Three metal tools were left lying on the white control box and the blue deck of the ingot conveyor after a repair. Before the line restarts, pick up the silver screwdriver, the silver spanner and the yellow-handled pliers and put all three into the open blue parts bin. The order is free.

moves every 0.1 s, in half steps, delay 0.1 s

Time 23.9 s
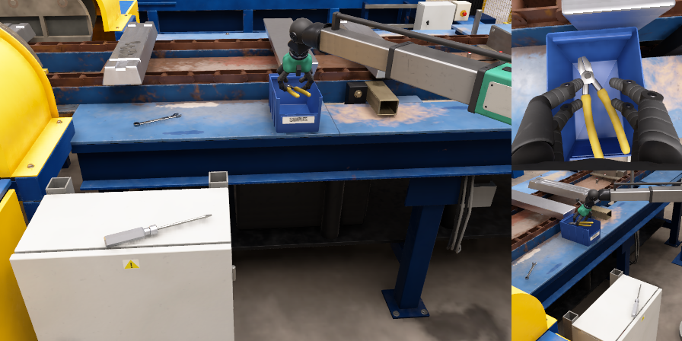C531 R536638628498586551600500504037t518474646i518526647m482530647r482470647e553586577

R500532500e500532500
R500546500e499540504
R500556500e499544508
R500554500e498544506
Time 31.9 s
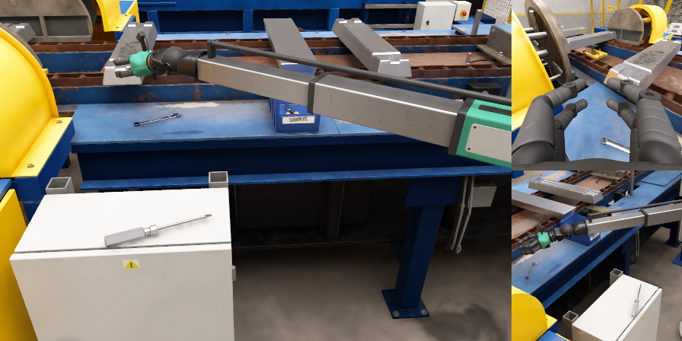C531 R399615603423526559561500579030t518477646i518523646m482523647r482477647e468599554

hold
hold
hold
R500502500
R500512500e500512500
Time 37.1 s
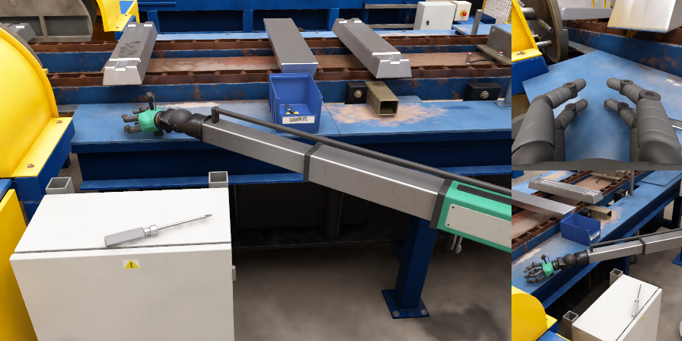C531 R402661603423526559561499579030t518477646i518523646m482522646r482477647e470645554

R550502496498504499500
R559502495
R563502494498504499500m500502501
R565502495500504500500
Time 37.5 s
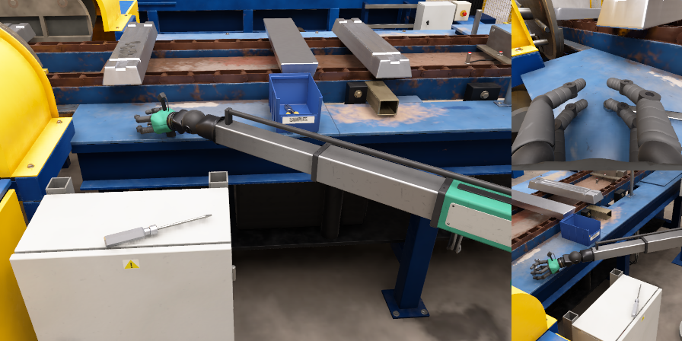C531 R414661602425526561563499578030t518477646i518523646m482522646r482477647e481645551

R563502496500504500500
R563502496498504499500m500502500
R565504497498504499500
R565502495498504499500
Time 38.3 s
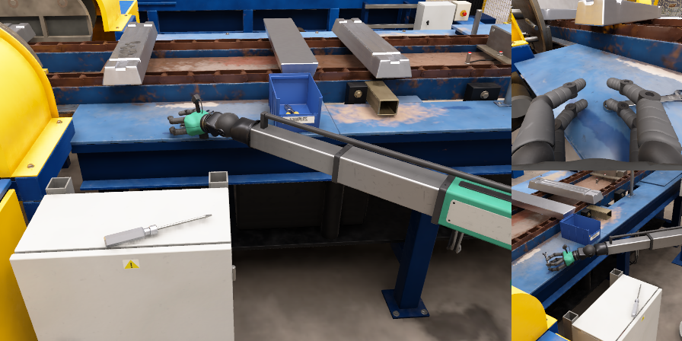C531 R442661600428525565567499575030t518477646i518523646m482522646r482477647e506645546

R565502497498504499500
R561502496498504499500m500503500
R554502496498504499500
R544502496
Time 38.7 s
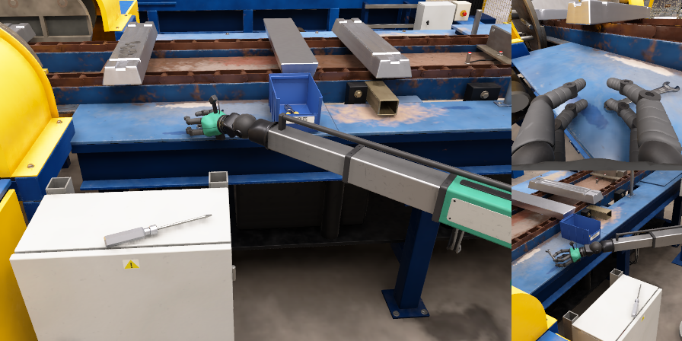C531 R455661599430526566569499573030t518477646i518523646m482523646r482477647e518645543

R532502499498502499500
R521502501
R511502500498502499500m500502501
hold
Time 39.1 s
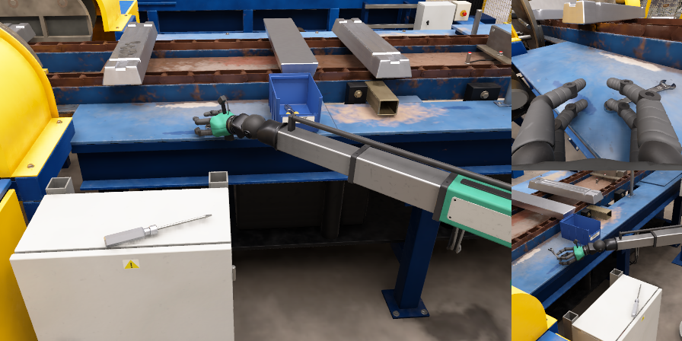C531 R460661599430526567569499572030t518477646i518523646m482523646r482477647e522645543

hold
hold
R504502499
R509502499
R522502497500502500500
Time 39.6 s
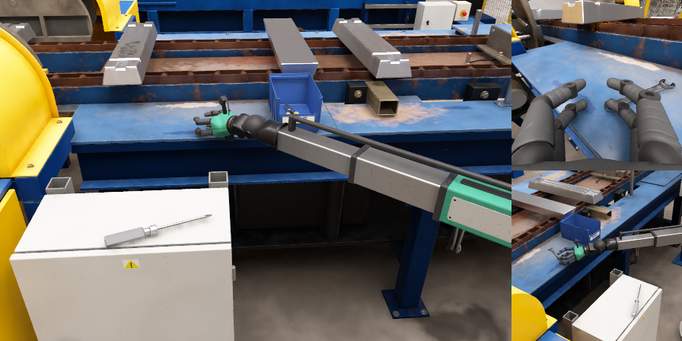C531 R460661599430526567569499572030t518477646i518523646m482523647r482477647e523645542

R536502494
R548502489497502501500
R555502487497504501500
R560502487
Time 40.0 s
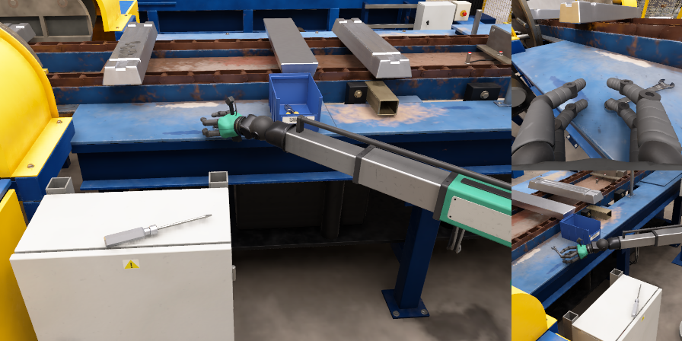C531 R469661597431526568570499571030t518477646i518523646m482523647r482477647e532645539

R560502487500502500500
R552502491500504500500
R541502491
R525502494
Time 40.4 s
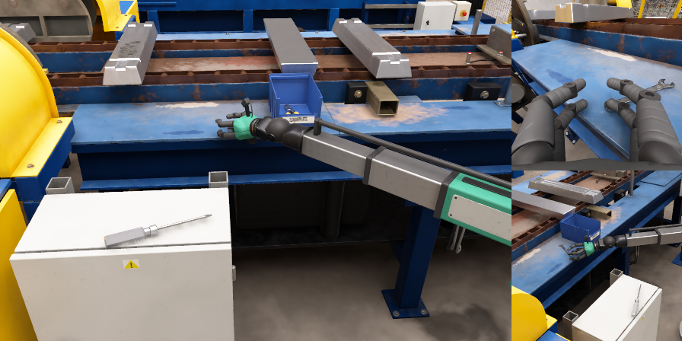C531 R481661595433526570572499570030t518477646i518523646m482523647r482477647e542645536

R514502496m500501500
hold
hold
hold
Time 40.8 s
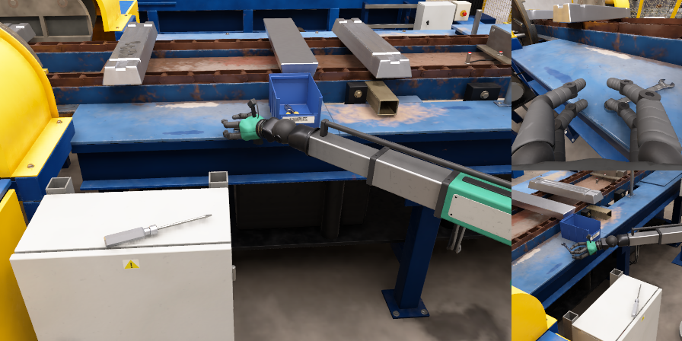C531 R483661594433526570572499570030t518477646i518523646m482523647r482477647e544645535

hold
R500500500
R500490500e500488500
R500478500e500476500
R500464500e500466500
R500454500m500499500e501460498
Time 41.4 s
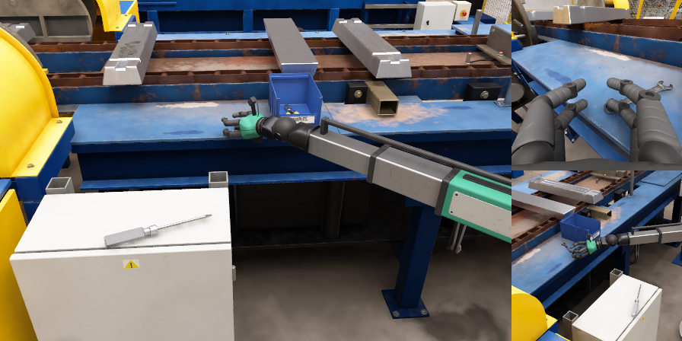C531 R483658594433526570572499569030t518477646i518523646m482524647r482477647e544641535

R500444500e501456498
R500446500e501456498
R500450500e501458498
R500454500e500458500
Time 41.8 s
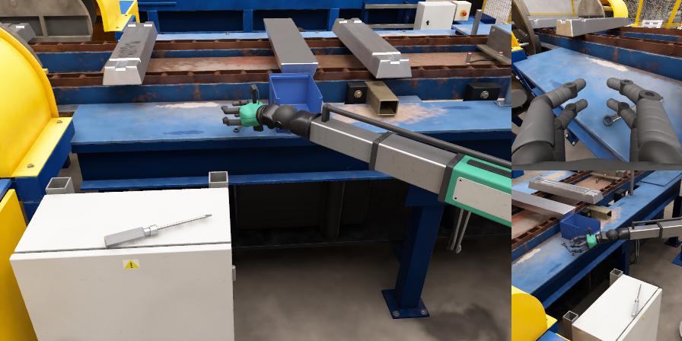C531 R483647594433524570572499569030t518477646i518523646m482523647r482477647e544631535

R500452500e500458500
R500452500e500458500
R500452500e501458498
R500450500e501458498
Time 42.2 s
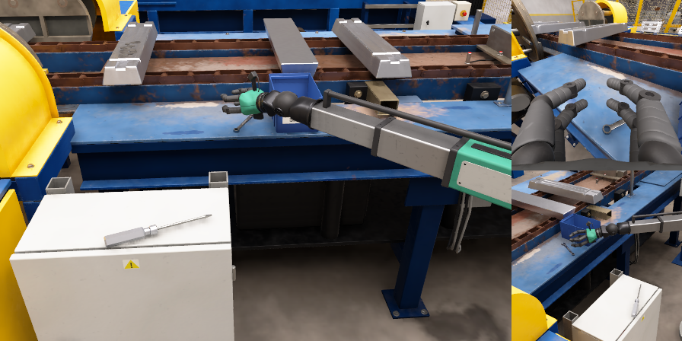C531 R483637594433524570572499569030t518477646i518523646m482523647r482477647e544621535

R500452500e500458500
R500452500e500458500
R500454500e500458500
R500454500e500458500
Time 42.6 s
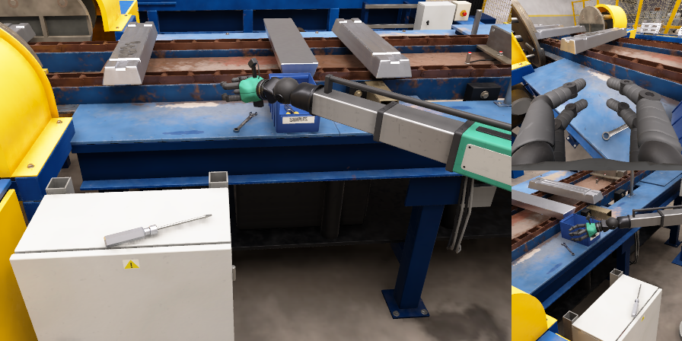C531 R483627594433524570572499569030t518477646i518523646m482523647r482477647e544611535

R500460500e498458499
R500472500e497464501
R498486499e498482499
Re500496500
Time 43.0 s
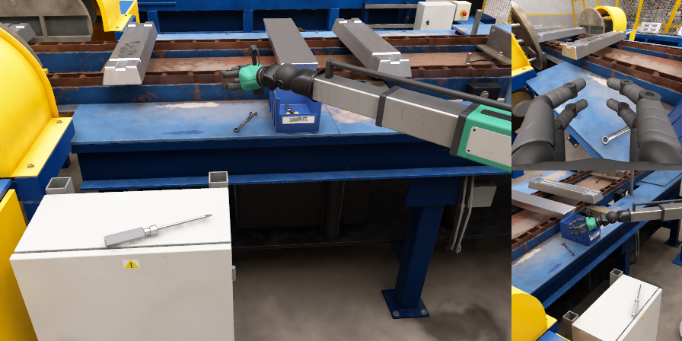C531 R483619594433526570572499569030t518477646i518523646m482523647r482477647e544603535

R500500500
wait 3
Rt500497501i500503501m500503501r500497501
Rt500485505i500515504m500515504r500485504
Rt500469505i500533504m500533504r500467504
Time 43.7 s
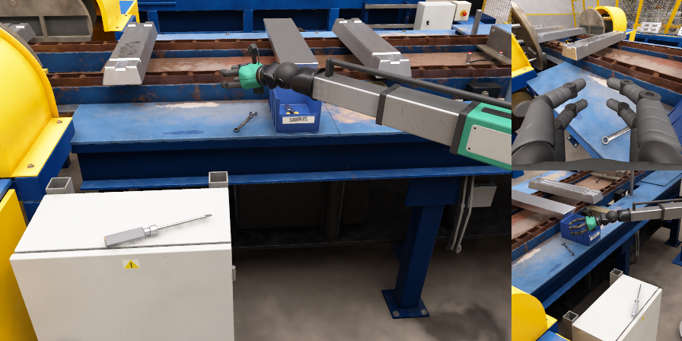C531 R483619594433526570572499569033t518475647i518524647m482525647r482475647e544604535

Rt500461501i500543500m500543500r500457500
Rt500467496i500536496m500536496r500464496
Rt500478495r500479495
hold
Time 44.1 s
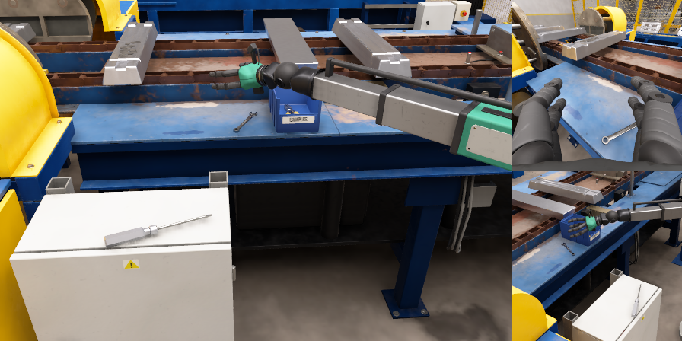C531 R483619594433526570572499569120t518432649i518569648m482569649r482431649e544604535

hold
hold
R501506503496504499500t500513500i500492500m500492500r500508500
R502514507493508495500i500488500m500488500r500512500
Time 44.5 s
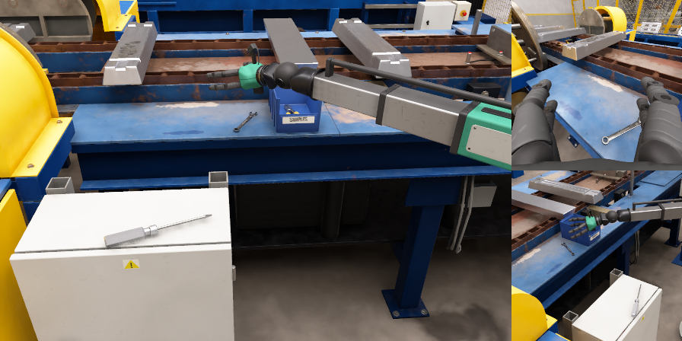C531 R483620594433526570572500569126t518425647i518573647m482573647r482426647e543604535

R503528516489520490500t500511500i500489500r500511500
R504542525482532485500t500507499i500489499m500491499r500510499
R507548530477536486500t500506500i500489500m500490500r500511500
R510550533476538485500t500505500i500489500m500490500r500511500
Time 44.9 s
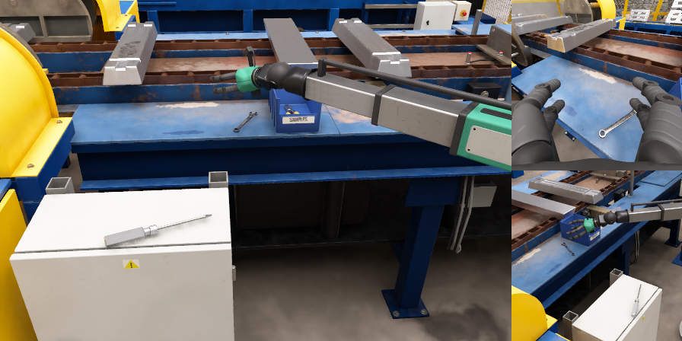C531 R485627599449538577583500555100t518441647i518557647m482559647r482442647e534604536

R510550531475538487500t500506500i500488499m500489500r500512500
R508550530474538489500t500507500i500488495m500489499r500511497
R510550531474538491500t500508500i500488490m500489494r500511492
R510548531473538493500t500508500i500487486m500488489r500513486
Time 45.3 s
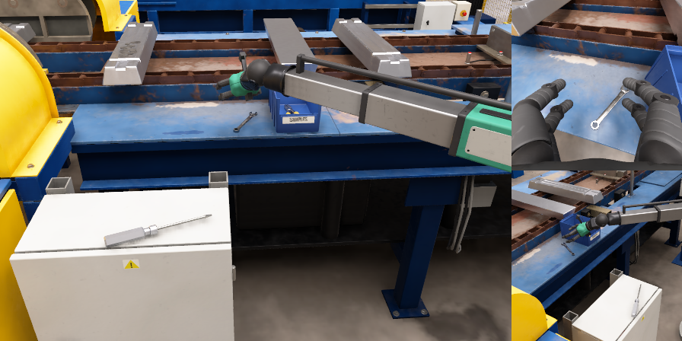C531 R488638606476557578596500529076t518449647i518542644m482545646r482457645e520603544

R512546532472538495500t500508496i500489489m500488485r500512487
R512544532472538496500t500509492i500490493m500489489r500511491
R513542530470538500500t500509489i500490498m500490494r500510497
R512542527470536502500t500512487i500494499m500491498r500506499
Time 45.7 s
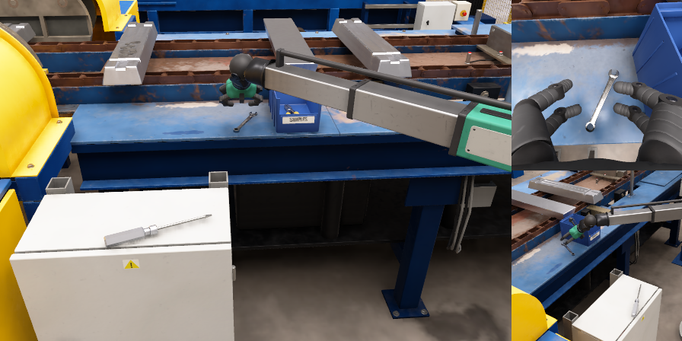C531 R491649613500574567600500500051t518461641i518527631m482530631r482472631e510603558

R510542525467532503500t500510492i500496500m500495500r500505500
R510542520462526506500t500508496m500496500
R506540513459520509500t500506499
R506536508458516511500t500505499
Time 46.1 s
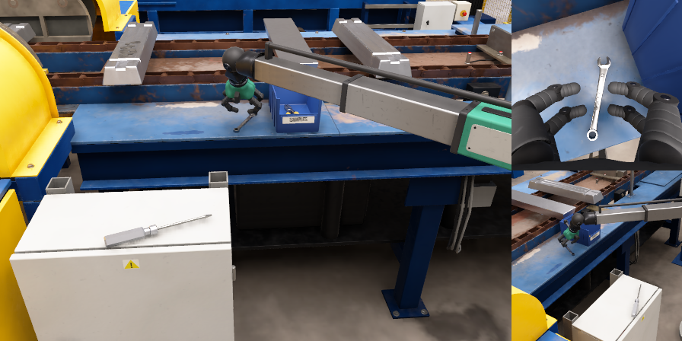C531 R494658617510589544597500477033t518473631i518522631m482523631r482478631e506603575

R504530506457514513500t500504500i500499500
R502522505457514513500t500505499i500496499m500496499r500504499
R503514503462512512500t500501500i500499500m500500501r500501500
R503506503469510510500i500501500m500501500r500499500
